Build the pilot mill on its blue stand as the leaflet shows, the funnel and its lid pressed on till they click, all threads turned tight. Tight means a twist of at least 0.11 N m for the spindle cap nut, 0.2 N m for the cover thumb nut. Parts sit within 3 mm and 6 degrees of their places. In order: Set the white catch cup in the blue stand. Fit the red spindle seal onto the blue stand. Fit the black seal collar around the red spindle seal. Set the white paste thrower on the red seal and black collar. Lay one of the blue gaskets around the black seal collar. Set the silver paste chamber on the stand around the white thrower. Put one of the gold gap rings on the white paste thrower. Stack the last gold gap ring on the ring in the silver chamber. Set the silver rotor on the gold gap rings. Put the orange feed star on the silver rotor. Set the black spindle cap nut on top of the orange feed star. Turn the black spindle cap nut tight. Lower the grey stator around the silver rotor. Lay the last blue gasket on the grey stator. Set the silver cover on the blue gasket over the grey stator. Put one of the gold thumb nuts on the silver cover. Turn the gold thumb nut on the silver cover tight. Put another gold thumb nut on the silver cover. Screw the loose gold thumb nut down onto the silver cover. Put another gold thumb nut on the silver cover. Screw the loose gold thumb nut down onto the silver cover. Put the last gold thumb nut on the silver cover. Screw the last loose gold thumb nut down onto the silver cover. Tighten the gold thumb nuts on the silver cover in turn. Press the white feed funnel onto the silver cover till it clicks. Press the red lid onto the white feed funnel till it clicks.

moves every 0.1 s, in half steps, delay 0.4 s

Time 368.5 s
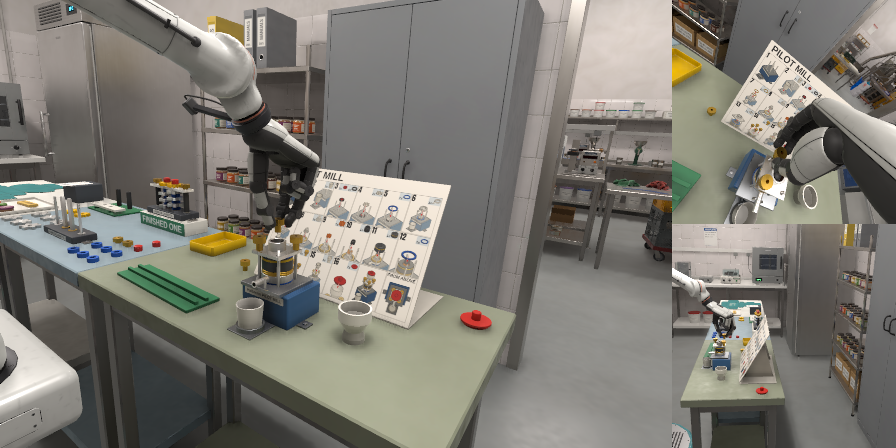C515 R472548434501600500560499580015t521547676i534584678m509584678r486560580l469559572e374451350

R500514500
R500508500
hold
hold
R498500500500514500500
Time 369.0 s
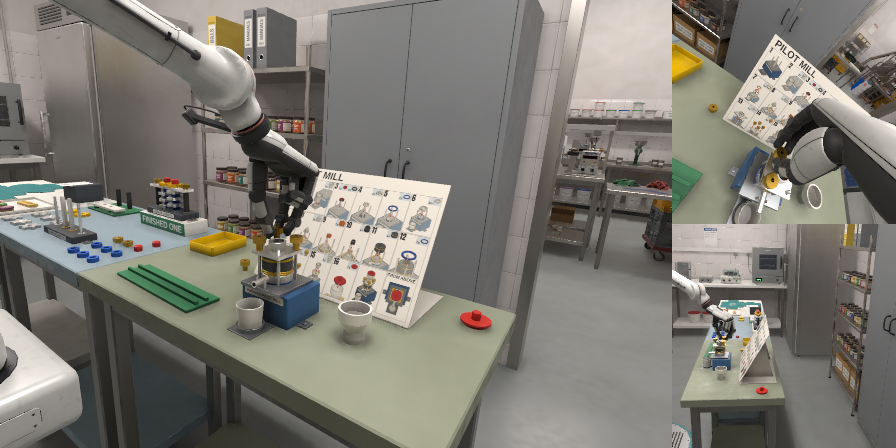C515 R472552434500600500560499580015t521547676i534584678m509584678r486560580l469559572e375451351

R498500500500528502500
R498500500500534500500t502512497i499494498m500496498r500501499
R498500500500534500500t503513497i499493498m500495498
R498500500500534500500
R498500500498536500500i498493498
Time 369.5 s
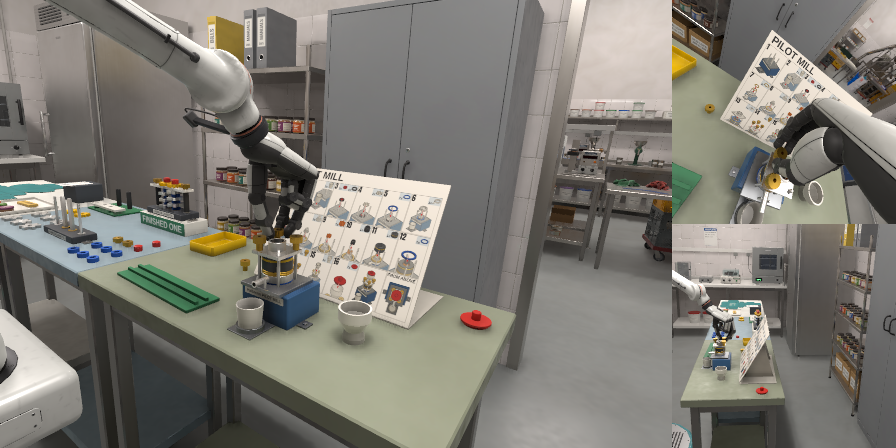C515 R472553434500600500566500575015t521547676i534584678m509584678r486560580l469559572e375451351

R498500502498538500500
R498502502500540498500
R498502502500544498500
R500500502498544500500
R500500502498540500500
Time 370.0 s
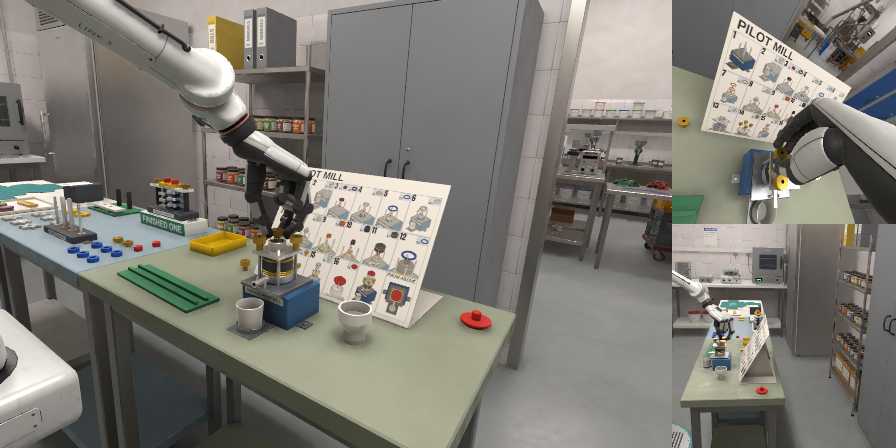C515 R472553434500600500587500550015t520548677i534584678m509585678r486561579l469559572e374451349

R500500502498530500500
R500500500498514500500
hold
hold
Rt502507498i499496499m500497499
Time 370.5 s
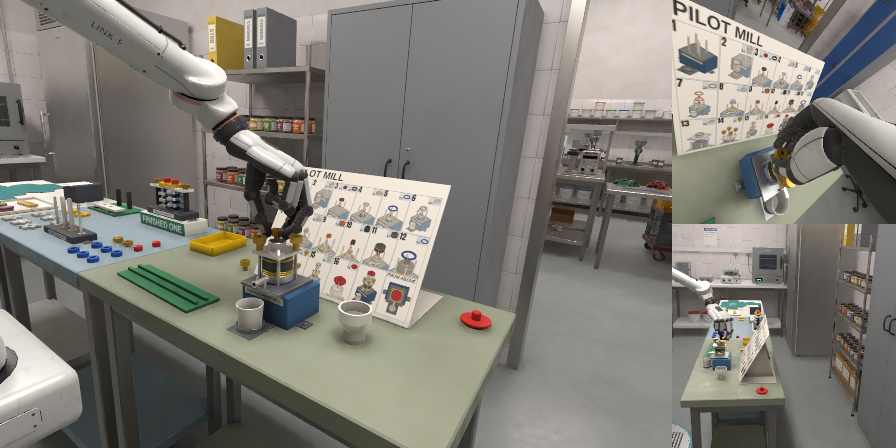C515 R472553434500600500599500513015t520547677i534584678m509585678r486561579l469559572e377451351

Rt500501500i500499500m500499500
Rt500499500i500501500m500501500
Rt500499500i500502500m500502500
R500500500t500498500i500502500m500502500
Rt500498500i500503500m500503500
Rt501497500m500503500
Rt501499500i500503500m500501500r500499502l500499502
Rr500498506l501498505
Rl501498505
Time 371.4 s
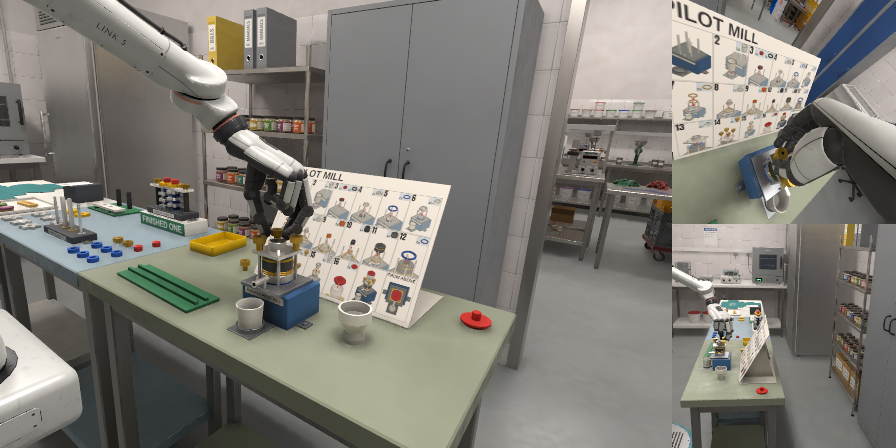C515 R472553434500600499600500510021t520545677i534586679m509587678r486561579l469559572e378451353

R500496498t501497500i500504500m500504500r500499506l501498505
R500488498500496502500r500499507l501499506
R500486498500486502500r500499507l501499505
R500492498500474500500r500499504
R500498496500466500500r500499502l500500502
R500498498502466500500r500500502
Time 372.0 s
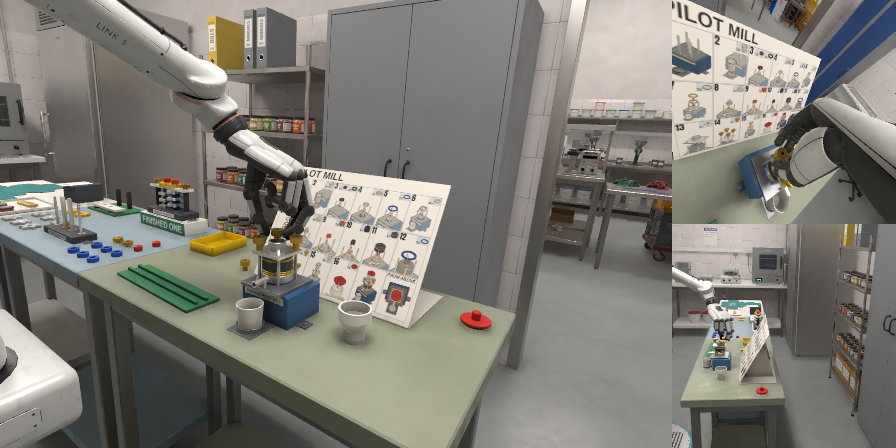C515 R472553434500600499600500510026t521543677i534590679m509590678r486559586l469557578e378451352

R500500498502468500500
R500500498500466500500
R502502500502472500500
R504506506502486500500
R508510514
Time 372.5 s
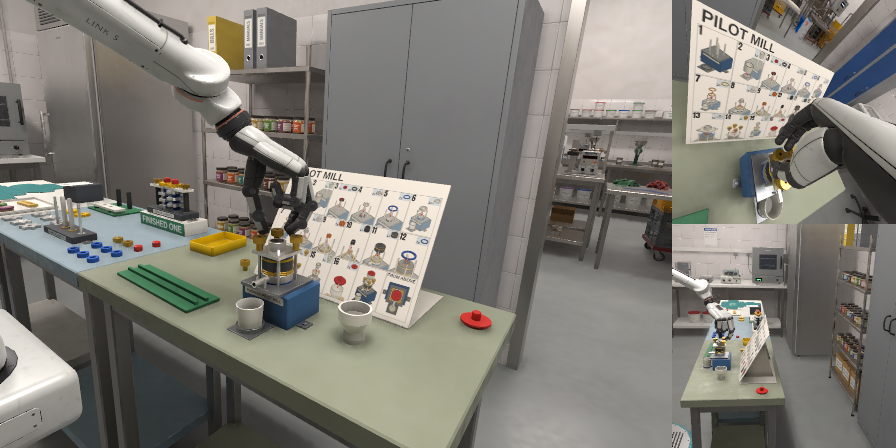C515 R472551434499600499594501533031t521540677i534593679m509593678r486557593l469556584e375451350

R516506526
R522502528
R524498522t501505499
R528498512t500510498
R534498503t497513498
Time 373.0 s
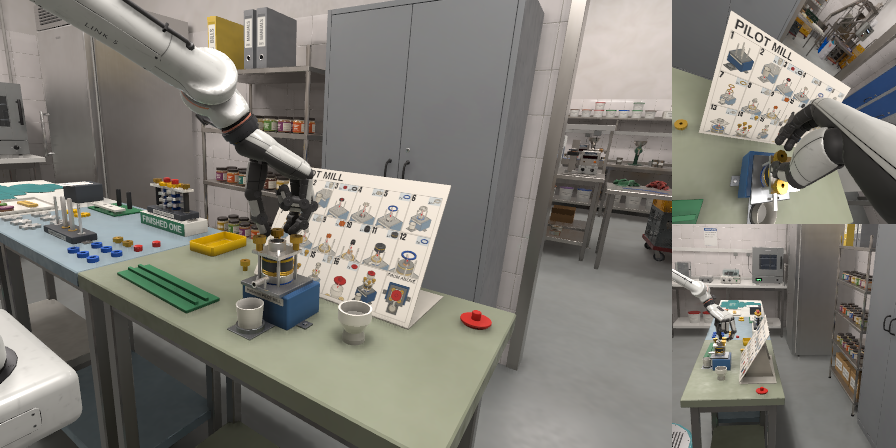C515 R473553436500600499586501551032t521540677i534593679m509593678r486557594l469556584e376451351

R536492493t493515497
R534482487t489512497
R514480476t488505498
R481480466t497498501
R455490465t501494502
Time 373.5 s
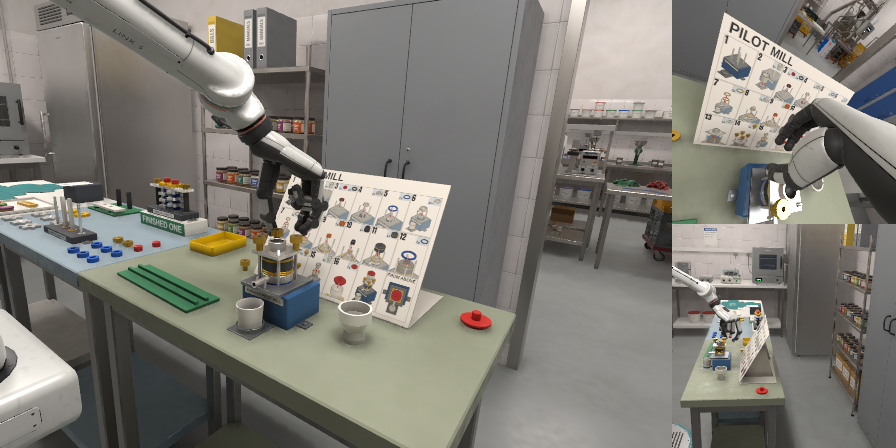C515 R478553441499600499587501550037t530535678i534593679m509593678r486557594l469556584e382451356

R450502479t503493502
R458516495t503492502
R478528508t503491502
R500524516t501497500
R514512522t500500499
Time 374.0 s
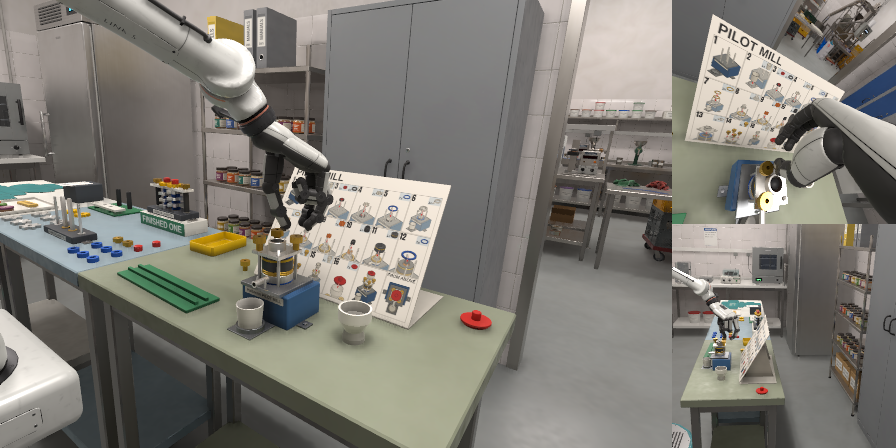C515 R478549435500600500586500551025t519547675i534593679m509593678r486557594l469556584e377451352

R520502526t499502499
R522498522t500507499
R526498514t500512499
R532498502t498516498
R536492495t494518497
